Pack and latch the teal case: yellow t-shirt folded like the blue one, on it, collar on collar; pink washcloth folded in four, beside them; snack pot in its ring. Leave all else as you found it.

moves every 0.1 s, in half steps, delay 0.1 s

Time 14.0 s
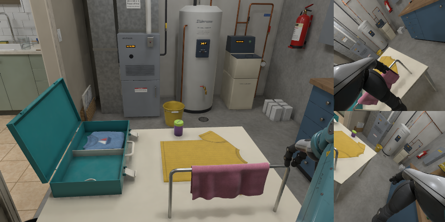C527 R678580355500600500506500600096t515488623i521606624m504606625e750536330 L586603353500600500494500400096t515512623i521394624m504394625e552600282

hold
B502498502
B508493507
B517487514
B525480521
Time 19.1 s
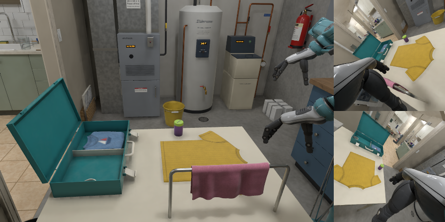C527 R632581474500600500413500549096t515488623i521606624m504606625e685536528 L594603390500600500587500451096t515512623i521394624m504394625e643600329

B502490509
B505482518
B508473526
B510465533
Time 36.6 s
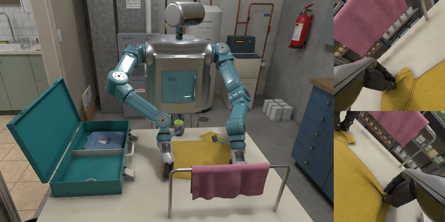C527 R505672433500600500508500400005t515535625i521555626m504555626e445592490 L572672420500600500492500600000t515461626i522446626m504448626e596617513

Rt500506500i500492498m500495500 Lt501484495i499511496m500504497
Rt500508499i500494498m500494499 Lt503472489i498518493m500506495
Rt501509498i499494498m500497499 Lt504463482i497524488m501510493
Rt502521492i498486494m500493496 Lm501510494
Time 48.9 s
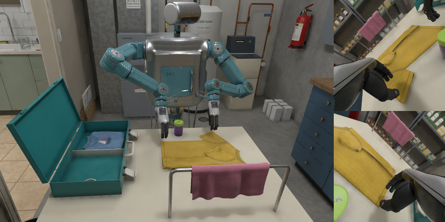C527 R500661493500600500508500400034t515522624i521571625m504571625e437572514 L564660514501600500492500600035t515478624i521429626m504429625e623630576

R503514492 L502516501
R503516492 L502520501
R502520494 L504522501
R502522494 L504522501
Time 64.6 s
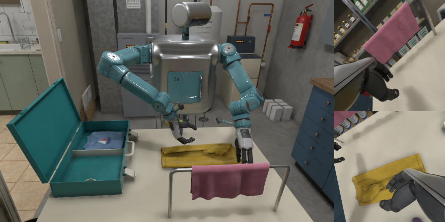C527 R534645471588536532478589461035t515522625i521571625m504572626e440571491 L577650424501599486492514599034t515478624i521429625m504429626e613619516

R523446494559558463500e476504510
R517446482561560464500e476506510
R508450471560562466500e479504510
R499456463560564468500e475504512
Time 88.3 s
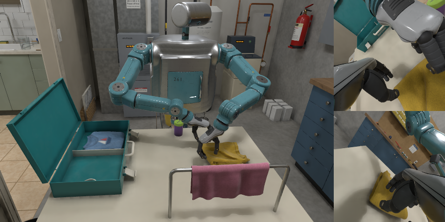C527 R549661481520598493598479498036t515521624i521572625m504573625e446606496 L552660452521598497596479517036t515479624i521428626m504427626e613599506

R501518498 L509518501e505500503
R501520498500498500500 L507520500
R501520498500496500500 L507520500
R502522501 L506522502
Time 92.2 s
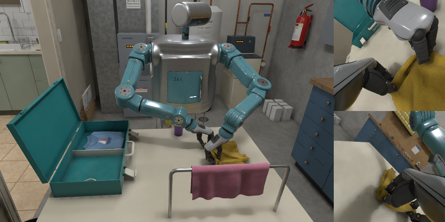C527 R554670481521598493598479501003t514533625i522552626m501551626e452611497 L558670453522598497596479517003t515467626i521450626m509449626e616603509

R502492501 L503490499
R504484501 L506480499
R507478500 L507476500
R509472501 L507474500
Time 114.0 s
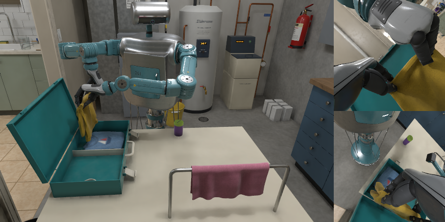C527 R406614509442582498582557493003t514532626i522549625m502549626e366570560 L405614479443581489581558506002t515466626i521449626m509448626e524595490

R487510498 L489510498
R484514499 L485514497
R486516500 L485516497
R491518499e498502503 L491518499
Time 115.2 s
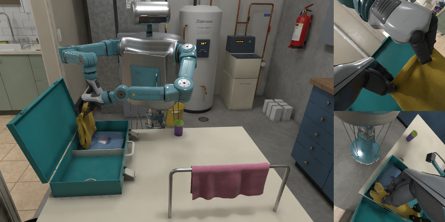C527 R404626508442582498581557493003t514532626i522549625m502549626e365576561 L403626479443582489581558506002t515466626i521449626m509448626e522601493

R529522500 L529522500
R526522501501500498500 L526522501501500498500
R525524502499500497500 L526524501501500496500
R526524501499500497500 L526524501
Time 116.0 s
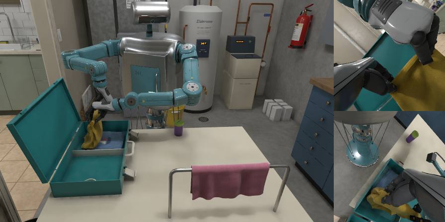C527 R416637509445583498583555493003t514532626i522549625m502549626e371582556 L415637479446584489584555506002t515466626i521449626m509448626e533605494

R526524501 L526524501501502496500
R526522501499500497500 L526522501501502496500
R527522499501500496500e511508491 L526520498501500496500
R526522501499500494500 L526522501501500496500
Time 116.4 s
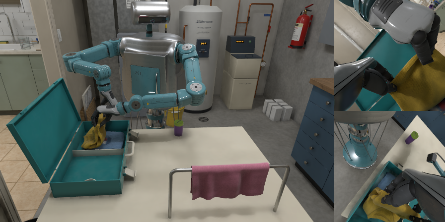C527 R421641509447585498584553492003t514532626i522549625m502549626e373585555 L420641479448585490585553506002t515466626i521449626m509448626e537605494

R524522500 L526522501501500496500
R524520500499500494500 L524522500501500496500
R524520500500500493500 L523520499502500494500
R522520500500500493500 L523518499500500493500
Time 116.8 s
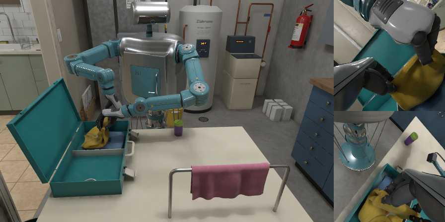C527 R427646509450586498586550492003t514532626i522549625m502549626e375587553 L426646479451587490587550506002t515466626i521449626m509448626e541605495

R522518500500500493500 L522518500500500493500e514490497
R522516500498500492500 L522518500500500493500
R520518499497500493500 L520516499500500493500
R519516501498500492500 L518516498501500491500
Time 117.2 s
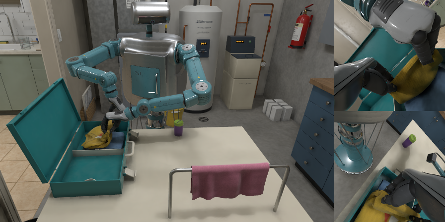C527 R432651509455589497589544492003t514532626i522549625m502550626e377592553 L432650479456589490589545506002t515466626i521449626m509449626e544604494

R516516501498500492500 L517516500501500491500
R514514500498500492500 L517516500501500491500
R514514500500500490500 L514514500501500491500
R513512499500500490500 L512512501501500491500
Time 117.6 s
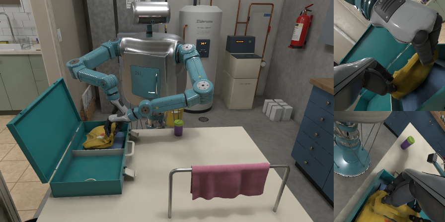C527 R436654509461592496592539492003t514532626i522549625m502550626e377595554 L436654479462592491592539507002t515466626i521449626m509449626e545602494

R509512501500500493500 L509510501501500491500
R504506501 L506506499
R503502499 L503502499
hold
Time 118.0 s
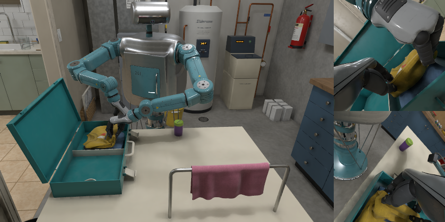C527 R438656509465594496593535492003t514532626i522549625m501550626e377596554 L437656479466594491594534507003t515466626i521449626m509448626e545602494

hold
hold
hold
R500502500499500494500 L502502501499500494500
R500504500498500489500 L503504499500500490500
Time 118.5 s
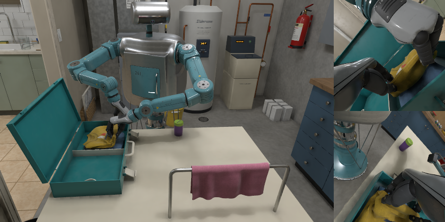C527 R438656509465594496594534492003t514532626i522549625m501550626e377597555 L438656479467594491594534507002t515466626i521449626m509448626e545602494

R502508501499500487500 L503504499500500486500
R503508499499500484500 L504508501501500484500
R503508499500500483500 L507508500501500484500
R502508501499500484500 L506508499501500484500
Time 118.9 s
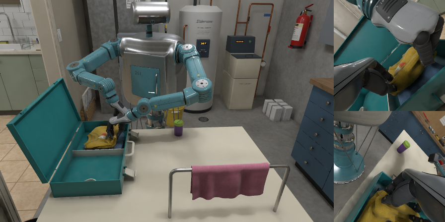C527 R439657509475597495597524491003t514532626i522550625m501550627e374600558 L439657479477597491597524507003t515467626i521450625m509449626e543600492

R502506501497500486500m504486492 L506506499500500486500
R500504500498500489500 L504504501501500488500
R501502498498500492500 L503502499
R500502500
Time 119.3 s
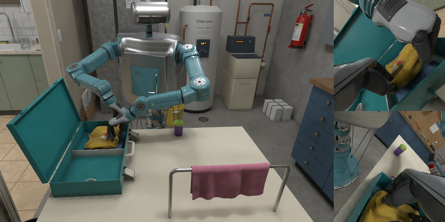C527 R440659509484599494598516491003t514532626i522550625m502551627e373602560 L440658479485599492599515507002t515467626i521450625m509449626e541598492

L500502500501500498500
hold
hold
hold
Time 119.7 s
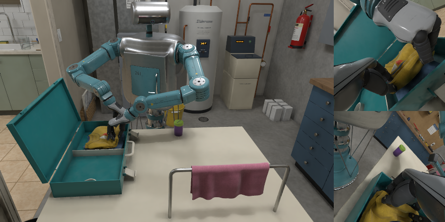C527 R440659509485599494599514491003t514532626i522550625m503551627e372603561 L440659479487599493599514507002t515467626i521450625m509449626e540598491

Rt505536484i497480490m502488493 Lt504466485i498518491m496511494
Rt503519493i499495497m501500497 Lt502482493i499504497m496501497
Rt501500498i499512501m501514500 Lt501501498i500487501m497488499
Rt501492499i500516500m502515499 Lt501509499i500483500
Rt501489500i499519500m502515499 Lt501510499i500483499m500484500
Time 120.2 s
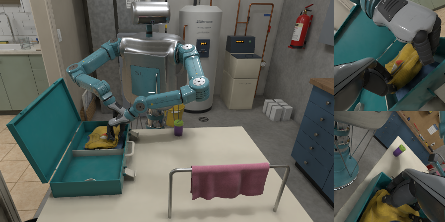C527 R440659509485599494599514491006t514534625i522554626m502555626e372602561 L440659479487599493599514507006t514466625i521446626m504445625e540598491

Rt501490500i500512499m502508499 Lt500510500m500489500
Rt500497500i500503499m501504500 Lt500503500i500497500m500495500
hold
Rt500501500 L500500500498500499500t500499500
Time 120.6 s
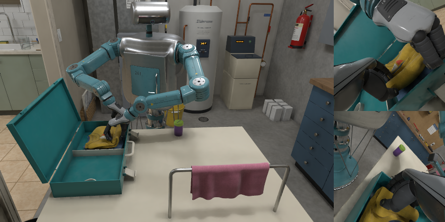C527 R439659509486599494599514491030t515524624i521571625m504567625e372602561 L440659479487599493599514507032t515476624i521430625m504430625e540598491

R502500501499500497500i500499500m500503500 L500500500499500494500t500499500i500501500
R502500501500500493500 L500498500500500493500
R502500501500498493500m500504500 L500498500501500491500
R502500501500498493500m500504501 L500500500501500488500
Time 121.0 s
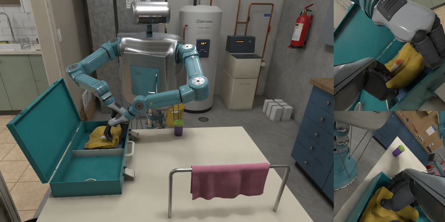C527 R439659509488599494599511491028t515525624i521569625m504567625e372603562 L440659479490599492599511507029t515475624i521431625m504431625e539597491

R502500501500500490500 L500500500502500487500
R502500501500500490500 L500498500502500487500m500499500
R502498501500500490500m500503501 L500498500502500487500t500495499i500503499m500501500
R502496501498500489500 L503498499500500486500t501491498i500506499m500502500
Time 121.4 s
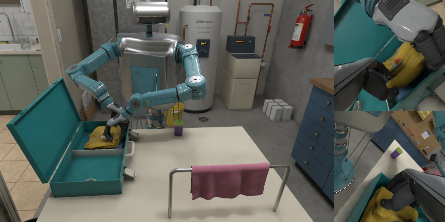C527 R440659509495600494600505491029t515525624i521569625m504568625e371605564 L441659479499600493600502507029t515475624i521431625m504431625e535595490

R502498501498500489500 L503498499500500486500t501489498i500507499m500503500
R504496501498502489500 L504498501501500484500m500503499
R512490501495504489500 L506498502501500484500t500498500i500502500m500502500
R515484503494504491500m500501501e493498507 L511492502501500484500t499501501
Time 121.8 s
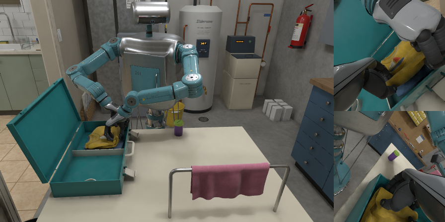C527 R441657509504600492599495490029t515525624i521569625m504569625e369607567 L442658479511599494599489507014t516465622i521438624m504434624e530592489

R513482502496504492500e492494504 L516488501501500484500t499503501i500499500
R511480502498504496500m500498499 L516486501500500486500m500501500
R507480500499504502500m500498499 L510484500500500490500e493478495
R504478501499504504500 L506480502t500502501i500499501
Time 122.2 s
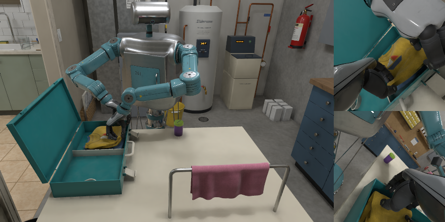C527 R444654510508599489599491488030t515525624i521569625m504570626e368606568 L445656480521598495598480507017t515467623i521437624m504434625e529590489

R503478499 L504476501t500506501i500495501m500497501
R503478499501502503500 L506474499501500503500t500507501i500495501
R503476499502504504500 L503472499501500506500
R503476499 L503472499499500504500
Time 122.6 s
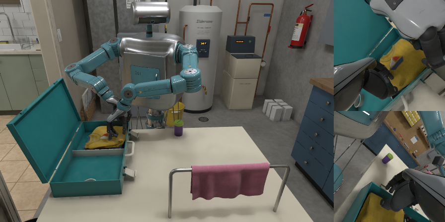C527 R444649509505599489599493485029t515525624i521569625m504569625e368603566 L446651480522597495597479507024t515472624i521433625m504433625e530586488

R502478501501502503500 L503472499499500504500t500501500
R502480501499502504500 L502472501
R500482500 L502474501501500503500
R500486500 L500480500
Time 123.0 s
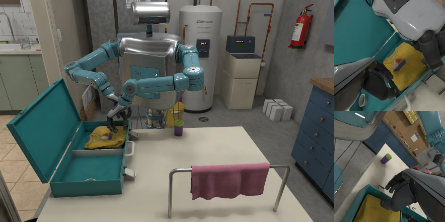C527 R445645510502599489598496483029t515525624i521569625m504569625e368600565 L447645480519598494598482507028t515475624i521432625m504432626e532584488

hold
hold
hold
hold
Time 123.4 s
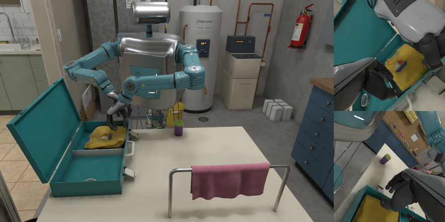C527 R445643510502599489598496483029t515525624i521569625m504569625e367599564 L447643480518598494598483507028t515475624i521432625m504432626e533583488

hold
B501506508
B502516521
B504527535
B505538548
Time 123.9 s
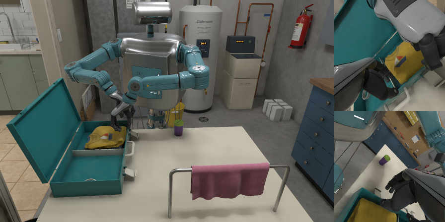C527 R455643504503599489599496489029t515525624i521569625m504569625e375599554 L459643475518598495598482513028t515475624i521432625m504432626e545583487

R504500498 B506546558
B506551566
B506554570
B506554570
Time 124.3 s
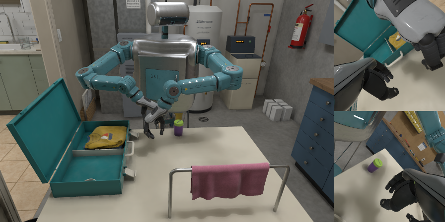C527 R495643490505599490600496509029t515525624i521569625m504569625e406599523 L504643462519598499593482532028t515475624i521432625m504432626e586583491

B505552568
B505548562
B505541554
B504533543
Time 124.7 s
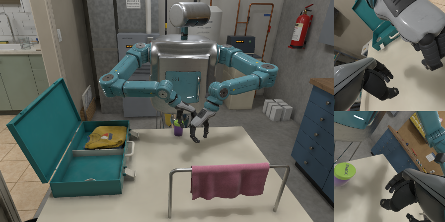C527 R536643484506599491596497528029t515525624i521569625m504569625e442599500 L550643458518598503586483549028t515475624i521432625m504432626e625583503

B503522529
B502511514
hold
hold
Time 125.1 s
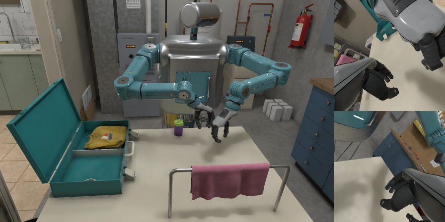C527 R548643484506599491594497533029t515525624i521569625m504569625e453599495 L564643459518598504583483554028t515475624i521432625m504432626e635583508

hold
hold
hold
hold
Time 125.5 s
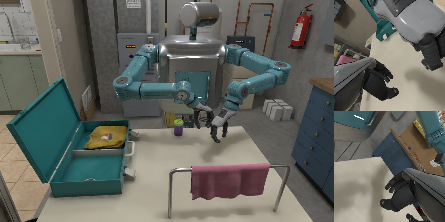C527 R547643484507599491594496533029t515525624i521569625m504569625e453599495 L563643459518598504583483554028t515475624i521432625m504432626e635583508

R498498499t500499500i500501500m500501500
R492494494501506498500t500493500i500507500m500507500 L506494495499496502500t500505500i500494500m500494500
R482488490501512498500t500492500m500508500 L511488488497494505500t500508500i500492500m500492500
R476484489501516498500i500506500m500506500 L513482485495492507500
R474482485502518497500 L514482483495490507500
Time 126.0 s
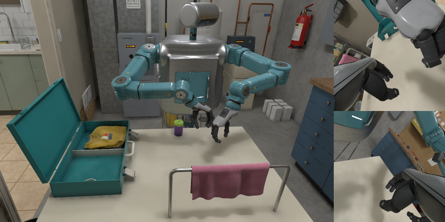C527 R545641483507599491596496529039t515520624i521574625m504574625e451599495 L564641458517599503582484556036t515478624i521427625m504428626e636583508

R474480482502520497500 L518480481494488508500
R472480481502522497500 L518480481494488508500
R470478480502522497500 L519480479496488509500
R468478476502524497500 L517478475495488511500
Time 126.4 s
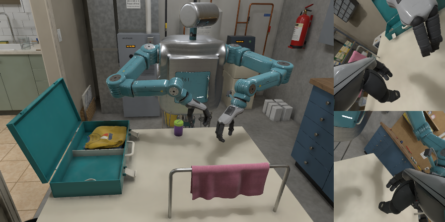C527 R540637479508599492599493514044t515517624i521576625m504576625e444597498 L567637454511599501577491563043t515482624i521424625m504424626e640582510

R468476473503526495500 L517478475493486510500
R470476472503526495500 L517478475493484510500
R473476469502526497500 L517476475493484510500
R475476466502528497500 L519476472492484512500
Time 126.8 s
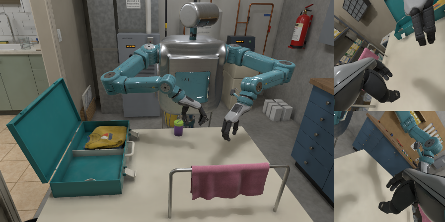C527 R532631473510599492599489493044t515517624i521576625m504576625e436594501 L571632448502600497570501572043t515482624i521424625m504424626e643582513

R477478463503530495500 L516476470492484512500
R483476462503530495500 L513478470492484512500
R487476459502530494500 L510476471492484512500
R490478457500530493500 L510476471492482512500
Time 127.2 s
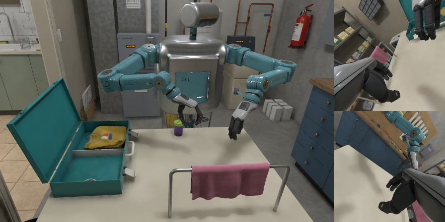C527 R528627466511599492596487474044t515517624i521576625m504576625e434593502 L574627442496600491562510578043t515482624i521424625m504424626e644582514

R494476452497530491500 L509476470490482508500
R495476451494530491500e499490497 L506476470488482507500e498492496
R496476449494532491500 L504474469488480507500
R496476446494532491500 L504474469488480507500
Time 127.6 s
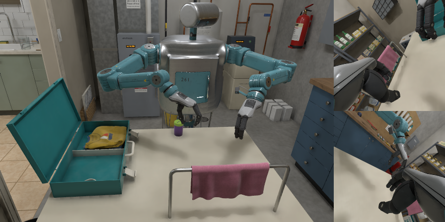C527 R527621454516598487585480451044t515517624i521576625m504576625e434591502 L576621434490598482548520585043t515482624i521424625m504424626e644581514

R495474443492530490500 L503476468491480506500
R493476439492530490500 L503476468491480506500
R494478438493532488500 L503476468488480507500
R496478439495532489500 L503478468488480507500
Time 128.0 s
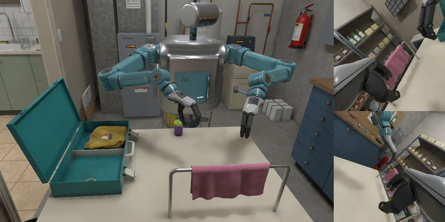C527 R526616443519596479572472436044t515517624i521576625m504576625e436591501 L576617428489596475535527589043t515482624i521424625m504424626e643581513

R496482439494530491500 L503482468489480505500
R496484439492530490500 L501484467489480505500
R494488438494530491500 L501486467489482505500
R496490439494528491500 L501488467488482507500
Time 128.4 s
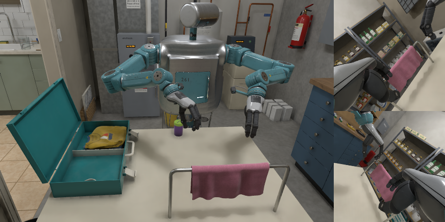C527 R525612428520593470550464422044t515517624i521576625m504576625e442593497 L577612420489593465519537591043t515482624i521424625m504424626e638583510

R496492442494528491500 L502492465491482506500
R497496444494528491500 L501496467491482506500
R498498446493524493500e532506488 L501498467491486503500
R501500445491518496500e532502488 L500502464490490500500
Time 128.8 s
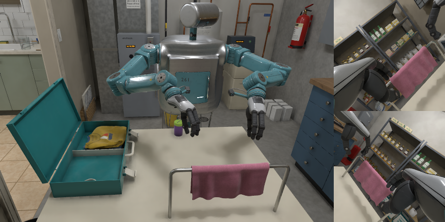C527 R524610416520591464533459415044t515517624i521576625m504576625e448595495 L577610413490590458507543590043t515482624i521424625m504424626e635584508

R503500446489516498500e535502488 L500502464490490500500
R505502450491516496500e537504489 L499502466492490502500
R508502452491514496500 L499500466492492502500
R510502454492514497500 L501500467493494500500
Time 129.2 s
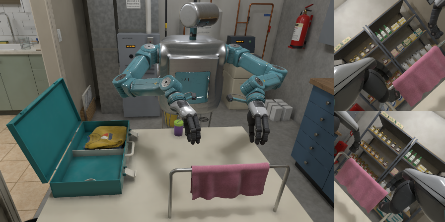C527 R524610405517588456521453414044t515517624i521576625m504576625e455595492 L577610405493587452499548588043t515482624i521424625m504424626e629586505

R510502456492514497500 L500502468493494500500
R509502458492512497500 L500502468493494500500e473498489
R508502464494510498500 L500502471494494501500
R507502468494508498500 L500500476494494501500
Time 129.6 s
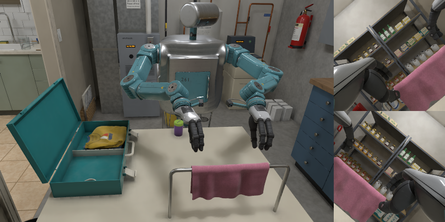C527 R526611395515585450511448415044t515517624i521576625m504576625e465595490 L577611398495585447495553585043t515482624i521424625m504424626e623587503

R505500482496506499500
hold
L500500500
hold
